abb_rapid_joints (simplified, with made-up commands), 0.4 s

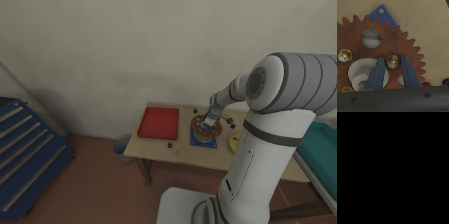R joints 0 16 120 0 44 119, 493 -2 146, 0 0 -100, -87 49 0, 26. Torso joints 465. Base. Head 10 42. Camera 6 164 703, 73 13 -67, 18 -98 0
MoveAbsJ [0.2,16.1,119.6,0.0,44.2,119.4], v10, fine, tool0;
g_MoveTo 26.1;
Set_torso [464.8];
Set_base [0.0,0.0,0.0];
Set_head [10.1,42.0];

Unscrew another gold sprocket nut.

MoveAbsJ [0.1,16.7,119.9,-0.2,43.3,119.5], v20, fine, tool0;
g_MoveTo 0.1;
Set_head [10.0,42.0];
